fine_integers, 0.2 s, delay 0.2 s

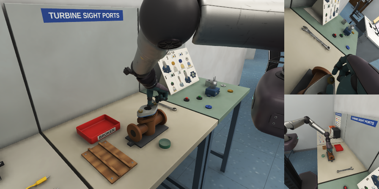R 535 -53 132, 0 0 -100, -1 -100 0, 14, tips 17 26 106, 17 67 108, 6 44 73, -10 40 65, -21 39 58. Base. Camera 121 543 505, 58 -71 -40, -78 -63 -1
53508,-5262,13232,-31402,115,-22,1414,1715,2645,10637,1746,6735,10813,619,4384,7335,-994,4020,6482,-2137,3938,5795,0,0,0

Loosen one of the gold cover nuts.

53621,-5005,13208,-27065,15915,66,1438,1709,2646,10635,1758,6752,10841,619,4392,7343,-997,4024,6564,-2173,3933,5922,-4,-7,0
